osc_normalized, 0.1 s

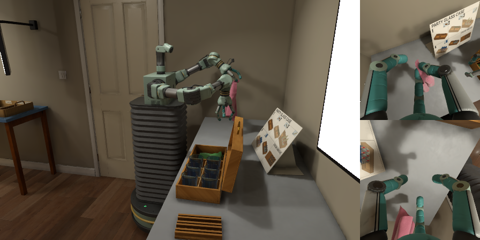R 515 -204 208, 3 5 -100, -94 35 -1, 60, tips 0 -38 147, 33 19 147, -33 19 146. L 578 58 417, 73 -23 -64, -2 -95 32, 20, tips 0 5 144, 33 -19 147, -8 -8 145. Base. Camera 572 -1774 670, -21 93 -29, 98 22 -1

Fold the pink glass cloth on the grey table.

[-0.008, 0.032, -0.009, 0.073, -0.028, -0.006, 0.16, 0.000, 0.000, 0.000, 0.000, 0.000, 0.000, 0.000, 0.000, 0.000, -0.010, -0.004, 0.015, 0.001, 0.003, -0.076, 0.93, 0.000, 0.000, 0.000, 0.000, 0.000, 0.000, 0.000, 0.000, 0.000, 0.000, 0.000, 0.000]
